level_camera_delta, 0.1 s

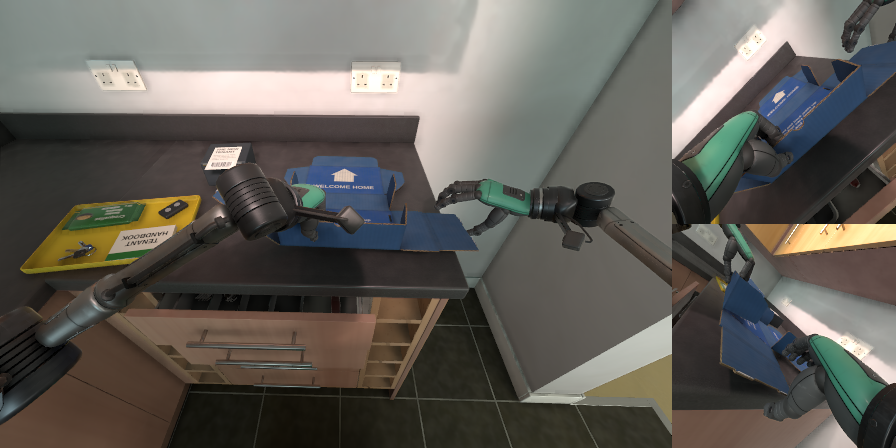R 265 407 438, -52 82 25, -73 -57 37, 80, tips 15 -1 124, 21 94 126, 4 94 125, -13 95 122, -27 93 108. L -40 356 345, 4 99 15, -25 16 -96, 0, tips 15 -41 124, 21 -53 126, 5 -52 125, -12 -48 122, -28 -50 109. Base. Head 2 40. Camera 455, 0 69 72, 100 0 0

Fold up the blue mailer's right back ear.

R484501498500500500499t500500500m500500500r500500500l499503499 L500495501499500500501t499469484i497526486m500504498r500504498l500499500 B500500500 E500500
